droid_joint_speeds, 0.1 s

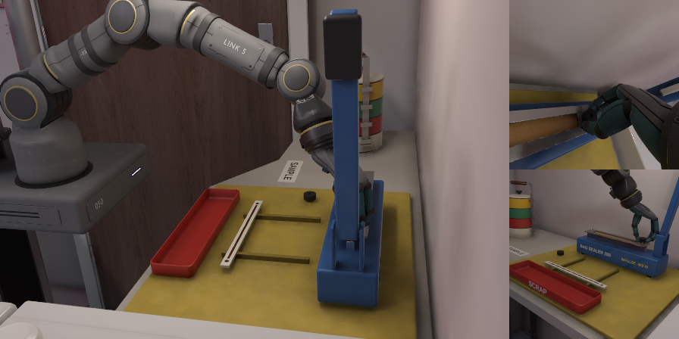R joints -5 54 -22 62 -11 39 51, 656 -135 115, -1 0 -100, 66 -75 -1, 16, tips 12 25 103, 17 55 104, 2 52 103. Torso joints 524. Base. Camera 716 -824 491, -26 89 -39, 97 25 -7

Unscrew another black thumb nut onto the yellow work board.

[1.64, 0.06, 2.02, -0.07, 0.31, -0.13, -3.11, 0.99, -0.011, -0.026, 0.048, 0.002, 0.021, 0.019, -0.003, 0.017, 0.022, -0.001, 0.000, 0.000, 0.00]
